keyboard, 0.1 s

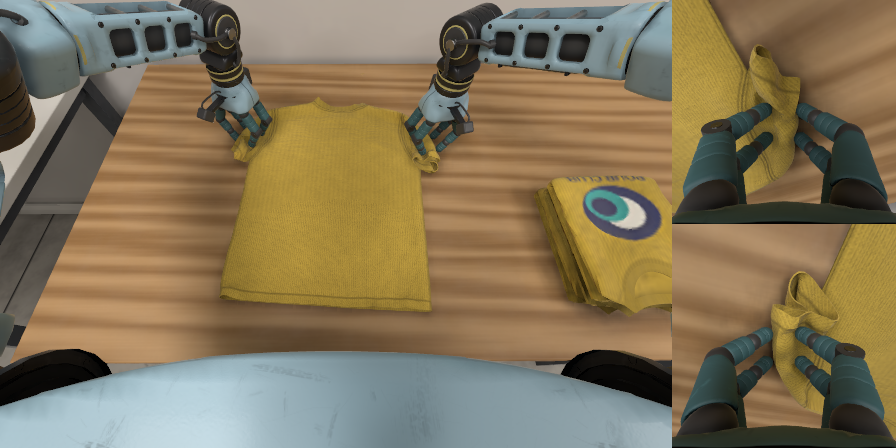R 198 475 450, -1 100 0, -97 -1 -24, 22, tips 18 -19 131, 19 19 132, -19 20 131, -19 -21 131. L -192 475 476, 0 100 0, -90 0 44, 24, tips 19 20 131, 19 -20 131, -19 -20 131, -19 20 131. Base. Head 0 62. Camera 494, 0 88 47, 100 0 0

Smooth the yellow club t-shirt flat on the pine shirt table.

R> x10 thumb 0 2 -1 index 0 -1 0 middle 0 -1 0 ring 0 2 -1 L> x9 thumb 0 -1 0 index 0 1 0 middle 0 1 0
